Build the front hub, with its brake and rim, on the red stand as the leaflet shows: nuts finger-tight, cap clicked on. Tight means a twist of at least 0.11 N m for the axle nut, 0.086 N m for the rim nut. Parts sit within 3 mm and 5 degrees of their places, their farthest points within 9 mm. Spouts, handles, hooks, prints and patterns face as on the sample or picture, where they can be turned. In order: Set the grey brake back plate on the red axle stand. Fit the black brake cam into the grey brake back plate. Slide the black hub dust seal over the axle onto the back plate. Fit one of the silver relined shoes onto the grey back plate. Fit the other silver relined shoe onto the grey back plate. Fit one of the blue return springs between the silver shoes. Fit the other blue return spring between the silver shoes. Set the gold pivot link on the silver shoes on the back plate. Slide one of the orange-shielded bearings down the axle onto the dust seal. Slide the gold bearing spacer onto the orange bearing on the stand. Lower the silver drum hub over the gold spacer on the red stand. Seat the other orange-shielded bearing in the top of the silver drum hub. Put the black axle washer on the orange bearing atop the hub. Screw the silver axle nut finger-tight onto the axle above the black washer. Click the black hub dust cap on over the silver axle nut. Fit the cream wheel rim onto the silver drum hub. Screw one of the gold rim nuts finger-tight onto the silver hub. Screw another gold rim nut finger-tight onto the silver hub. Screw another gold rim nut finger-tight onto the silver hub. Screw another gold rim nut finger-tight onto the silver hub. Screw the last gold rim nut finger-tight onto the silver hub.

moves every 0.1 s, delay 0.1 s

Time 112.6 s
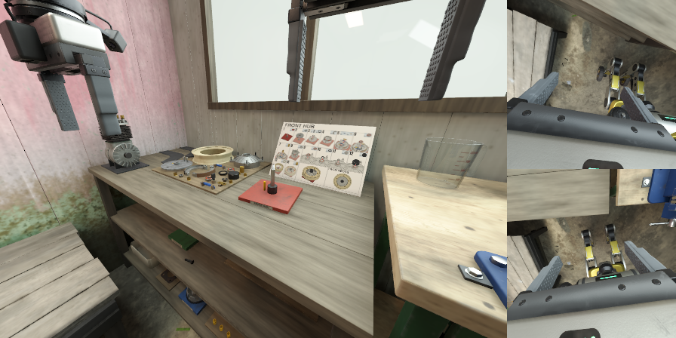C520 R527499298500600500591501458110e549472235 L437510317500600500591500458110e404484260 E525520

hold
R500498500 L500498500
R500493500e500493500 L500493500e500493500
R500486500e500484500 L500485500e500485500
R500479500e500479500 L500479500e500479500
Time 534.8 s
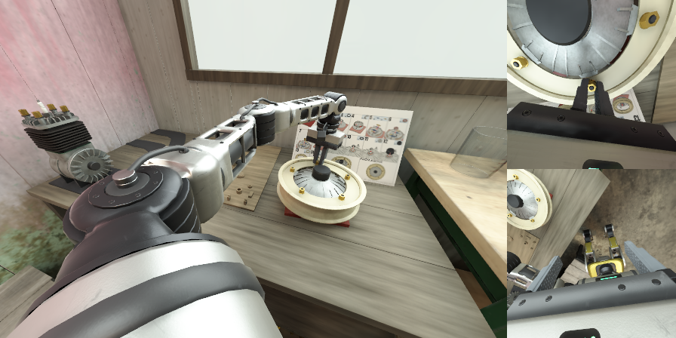C535 R562495271500600501551501414110e545466207 L563588387500600500428500569013e503536346 E560535

L500500500500500500508
hold
hold
L500500500500488500500
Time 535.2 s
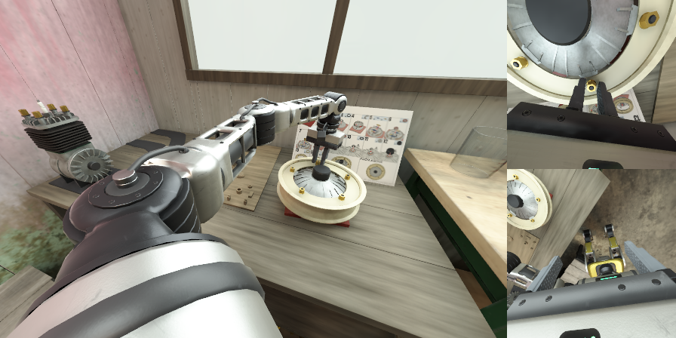C535 R562495271500600501551501414110e545466207 L563588387500600500428500569021e503536346 E560535

Re500501500 L500500500500465500500e499497500
L500500500500449500500
L500500500500444500500
L500501500500443500500
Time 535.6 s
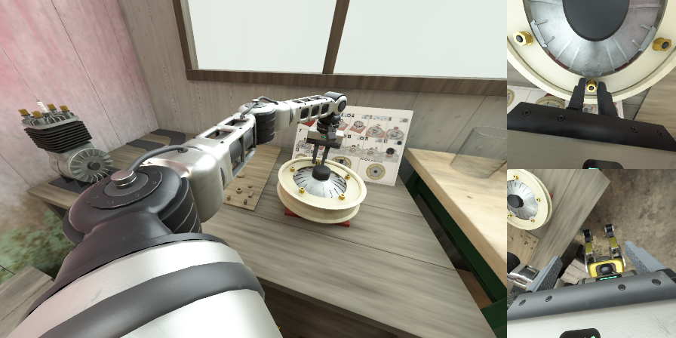C535 R562494271500600501551501414110e545466207 L563588387500600500406500533021e503535346 E560535

Re500501500 L500500500500443500500e500498500
L500500500500443500500
L500499500500442500500
L500500500499442500500
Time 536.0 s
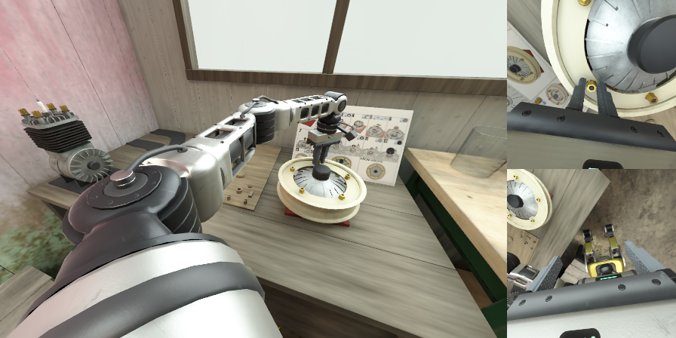C535 R562494271500600501551501414110e545466207 L563588387500600500412500452021e503535346 E560535

L500500500499443500500
L500500500500443500500e499499501
L500500500500443500500
L500500500500443500500
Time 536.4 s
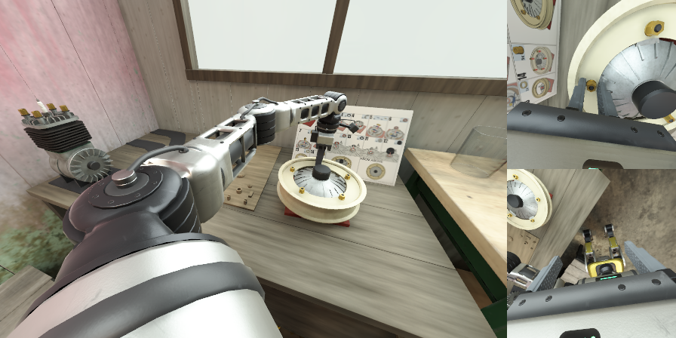C535 R562494271500600500551500414110e545466207 L563588387500600500477500403021e503535346 E560535

L500501500500443500500
Re500501500 L500500500500443500500e500498500
L500500500500443500500
L500499500500442500500
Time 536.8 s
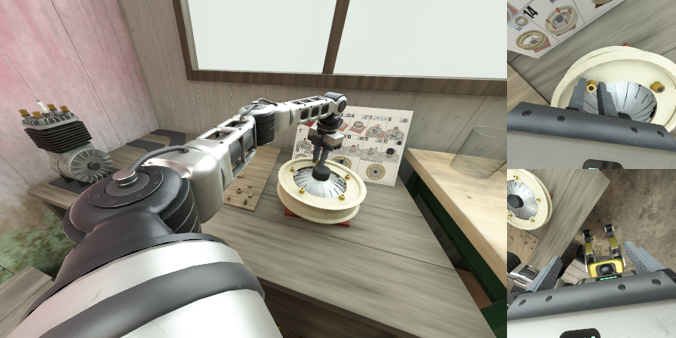C535 R562495271500600501551501414110e545466206 L563589387500600500557500418021e503535346 E560535

L500500499499442500500
Re500501500 L500500500500443499500e499498500
L500500500500443500500
L500500500500455500500
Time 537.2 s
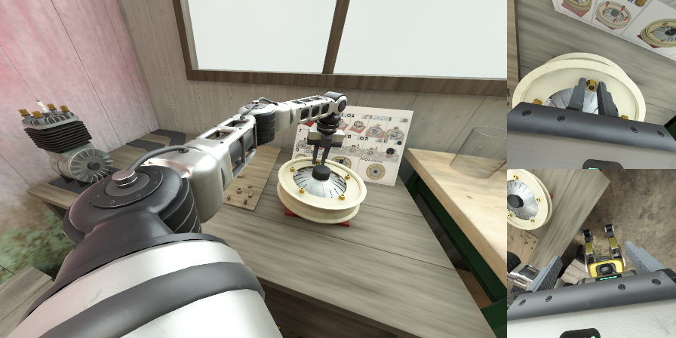C535 R562494271500600501551501414110e545466207 L563588387500600500599500487021e503535346 E560534

L500501500500478500500
L500500500500494500500
hold
L500500500500500500479
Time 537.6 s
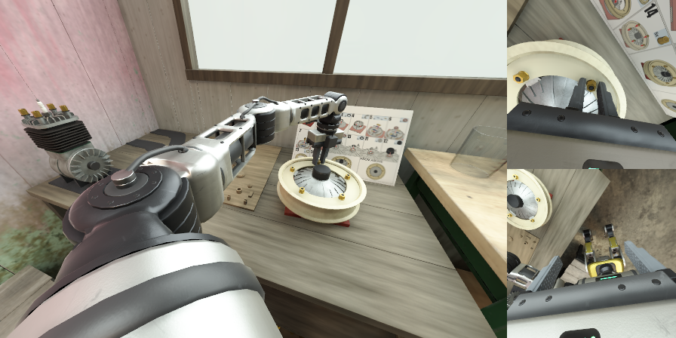C535 R562494271500600501551501414110e545466207 L563588387500600500596500528021e503535346 E560535

hold
hold
hold
L500500500500513500500
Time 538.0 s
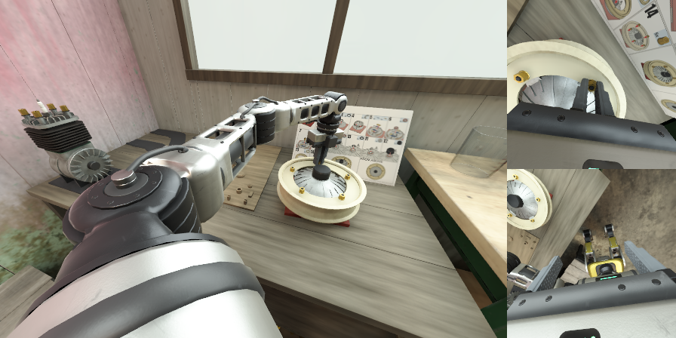C535 R562494271500600501551501414110e545466207 L563588387500600500596500528013e503535346 E560535

L500500500500535500500
L500500500500551500500
Re500501500 L500500500500556500500e500498500
L500500500500557500500
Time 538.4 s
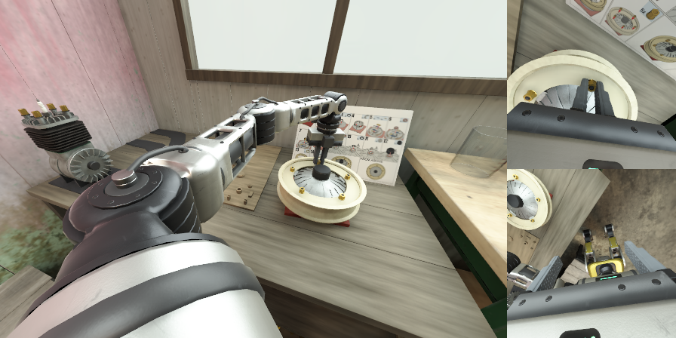C535 R562494271500600501551501414110e545466207 L563588387500600500599500485013e503535346 E560535

L500500500500557500500
L500500500500558500500
L500500500500558500500
L500500500500557500500e500498500
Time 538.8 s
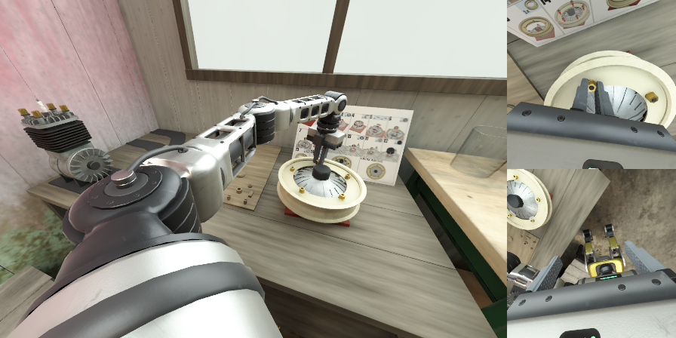C535 R562494271500600501551501414110e545467207 L563588387500600500564500423013e503535346 E560535

Re499501500 L500500500500557500500
L500500500500557500500
L500500500500557500500e499500499
L500500500500557500500
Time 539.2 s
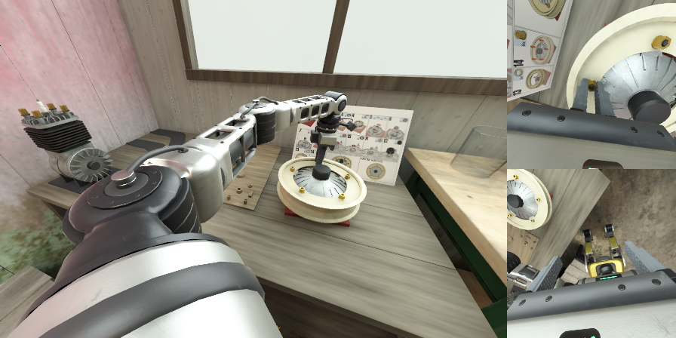C535 R562494271500600501551501414110e545467207 L563588387500600500475500403013e503535346 E560535

L500500500500557500500
L500501500500558500500
L500501500500558500500e498498501
Re500502501 L500500500500557499500
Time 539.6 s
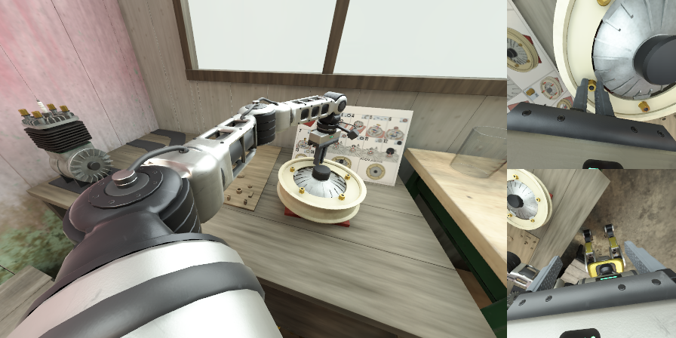C535 R562494271500600501551501414110e545466207 L563588387500600500411500454013e503536346 E560535

L500500500500557499500
L500501500501557500500
L500501500501557500500e499499502
L500501500500545500500
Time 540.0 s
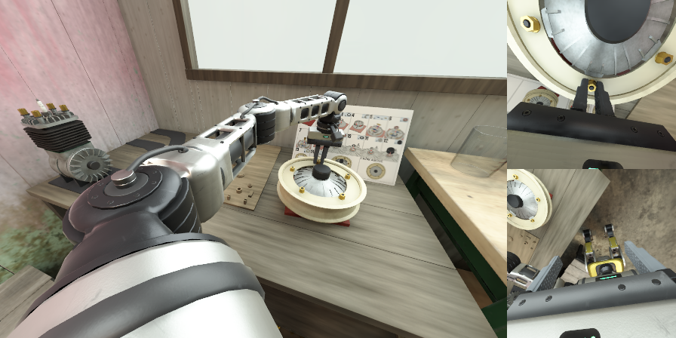C535 R562494271500600500551501414110e545466207 L563588387500600500406500535013e503535346 E560535

L500500500500523500500
hold
hold
L500500500500500500510
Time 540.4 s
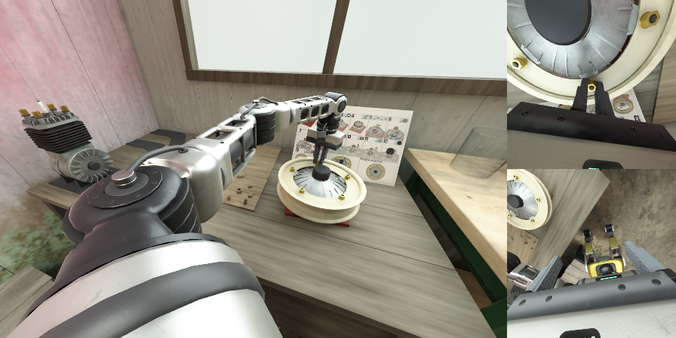C535 R562495271500600501551501414110e545466207 L563589387500600500428500569013e503535346 E560535

L500500500500500500508
hold
hold
L500500500500496500500
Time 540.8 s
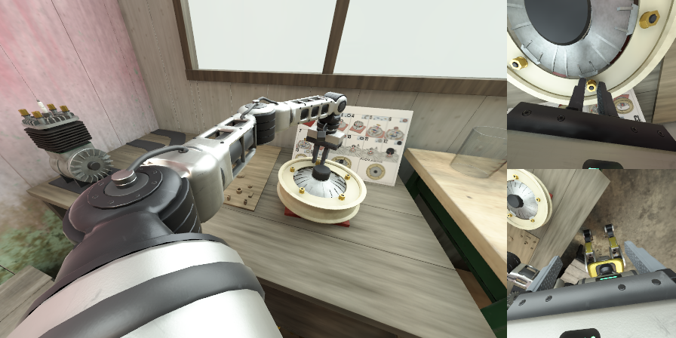C535 R562494271500600501551501414110e545466207 L563589387500600500428500569021e503535346 E560535

L500500500500476500500
L500500500500456500500
L500500500500445500500e499499501
L500500500500443500500
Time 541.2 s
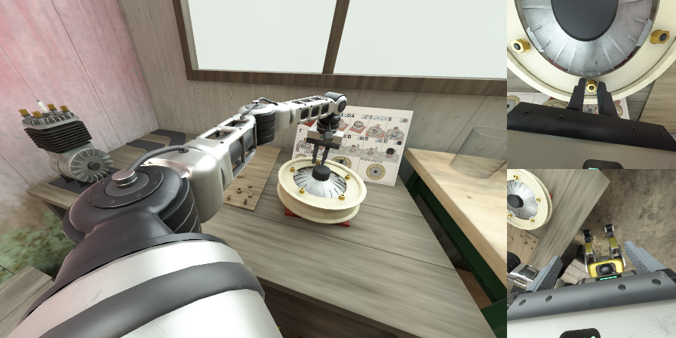C535 R562494271500600501551501414110e545466207 L563589387500600500409500542021e503536346 E560535

L500500500500443500500
L500501500500443500500
Re500501500 L500500500500443500500e500498500
L500500500500443500500
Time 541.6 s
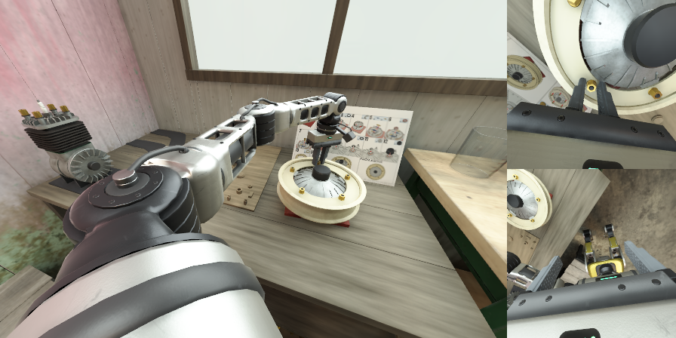C535 R562495271500600501551501414110e545466207 L563589387500600500408500461021e503536346 E560535

L500500500500442500500
L500500500499442500500
Re500501500 L500500500500443499500e499498500
L500500500500443500500
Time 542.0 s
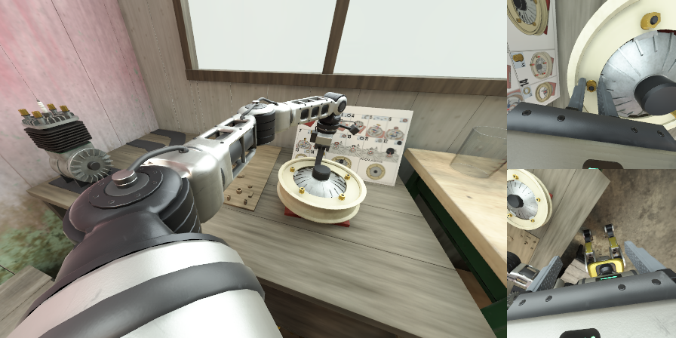C535 R562494271500600501551501414110e545466207 L563589387500600500468500405021e503536346 E560535

L500500500500443500500
L500500500499443500500
L500500499500443500500
Re500501500 L500500500500443500500e499498500
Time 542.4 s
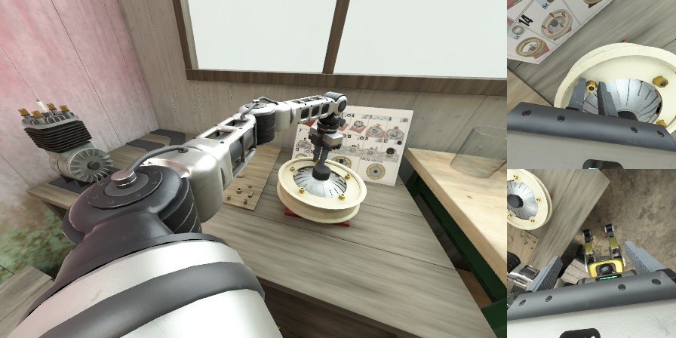C535 R562494271500600501551501414110e545466207 L563588387500600500539500408021e503535346 E560535

L500500500500443500500
L500500500500442499500
L500500500500442500500
L499500500499447500500
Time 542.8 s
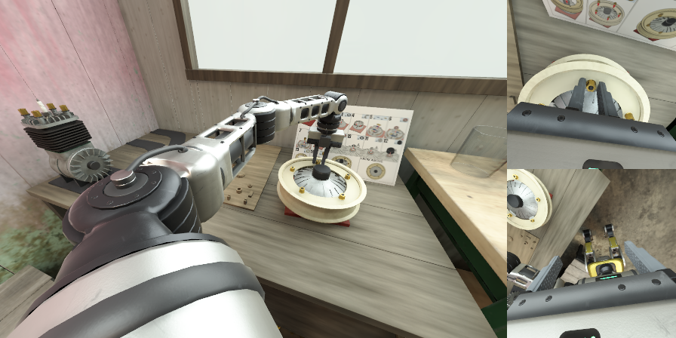C535 R562494271500600501551501414110e545467207 L563588387500600500597500477021e503535347 E560535

L500500500499466500500
L500500500500487500500
hold
L500500500500500500479
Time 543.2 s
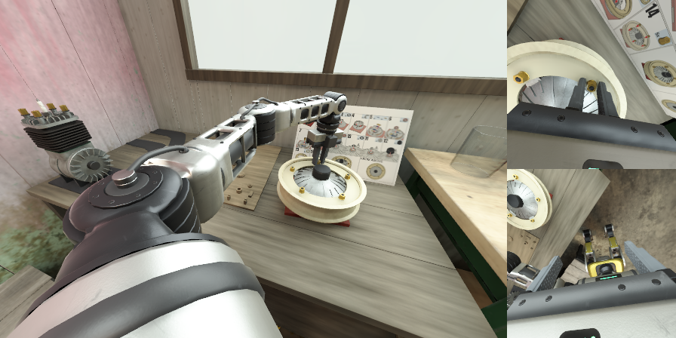C535 R562494271500600501551501414110e545466207 L563588387500600500596500528021e503535346 E560535

hold
hold
hold
hold
hold
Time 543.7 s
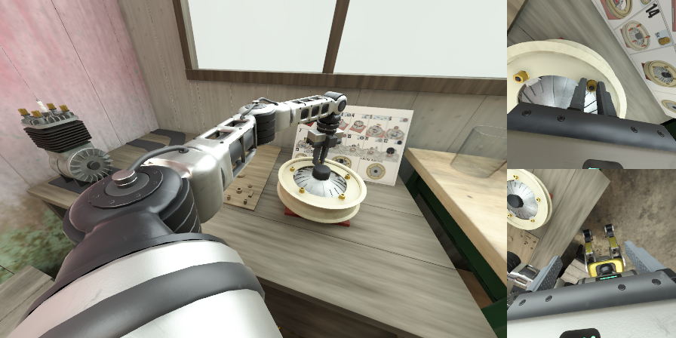C535 R562494271500600501551501414110e545466207 L563588387500600500596500529018e503535346 E560535

L500500500500504500500e498497501
L500500500500524500500e499497501
L500500500501545500500
L500500500501555500500
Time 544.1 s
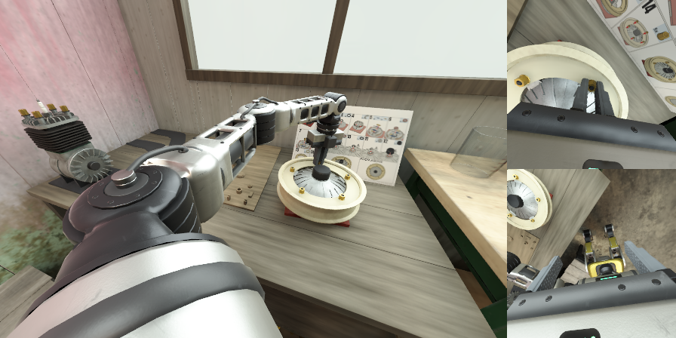C535 R562494271500600501551501414110e545466207 L563589387500600500599500515013e503535346 E560534

L500500500500557500500
L500500500500557500500
L500500500500557500500e499498501
L500500500500557500500
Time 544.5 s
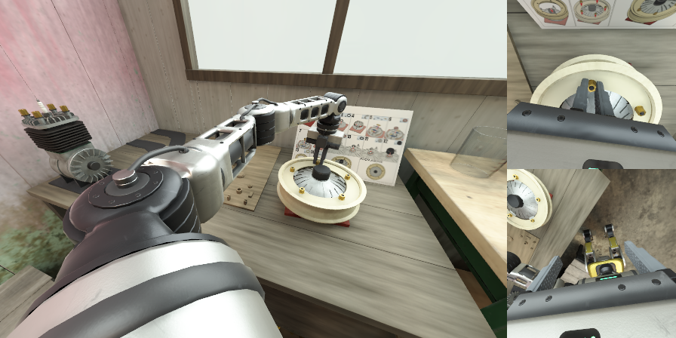C535 R562494271500600501551501414110e545466207 L563589387500600500578500438013e503536346 E560535

L500500500500557500500
L501500500500557500500
L501500500500557500500
L500500500500557500500e499498501
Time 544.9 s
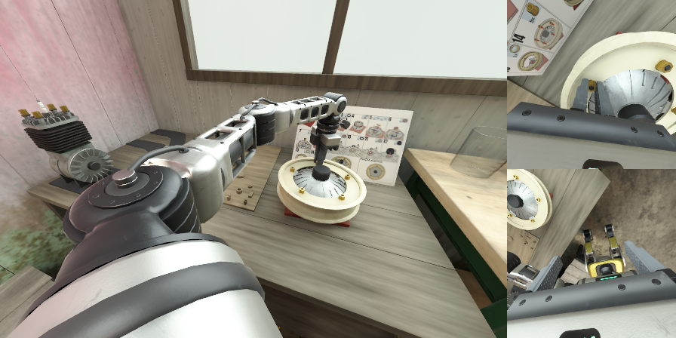C535 R562495271500600501551501414110e545466207 L563589387500600500507500400013e503536346 E560535

L500500500500558500500
L500500500500558500500
L500500500500557500500
L500500500500557500500
